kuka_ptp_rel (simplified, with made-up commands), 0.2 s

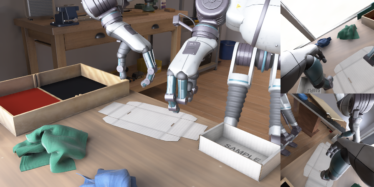R joints 22 67 -6 118 96 -75 -58, 492 -367 119, 0 -4 -100, 12 99 -4, 65, tips 22 15 153, 30 101 155, 6 100 155. L joints 84 14 -82 109 30 -93 78, 596 -184 104, -7 2 -100, -99 16 7, 36, tips 23 -18 147, 23 -96 144, 8 -54 93. Torso joints 482. Camera 1245 -22 401, -85 -37 -38, -40 92 0

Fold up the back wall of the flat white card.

R: PTP_REL {A1 0.05, A2 -0.50, A3 -0.65, A4 -0.40, A5 -0.63, A6 0.26, A7 -0.36}
R: GRIP(60.8)
R: SET_thumb({thumb_x -0.9, thumb_y 1.9, thumb_z 0.0})
R: SET_index({index_x -0.8, index_y -3.9, index_z 0.0})
R: SET_middle({middle_x 0.0, middle_y -2.6, middle_z 0.0})
L: PTP_REL {A1 -0.35, A2 -1.28, A3 0.08, A4 -1.79, A5 0.41, A6 1.13, A7 -1.12}
L: GRIP(38.1)
L: SET_thumb({thumb_x 1.0, thumb_y 2.1, thumb_z -9.7})
L: SET_index({index_x -1.0, index_y -6.1, index_z 0.7})
L: SET_middle({middle_x 0.0, middle_y 0.0, middle_z 1.0})
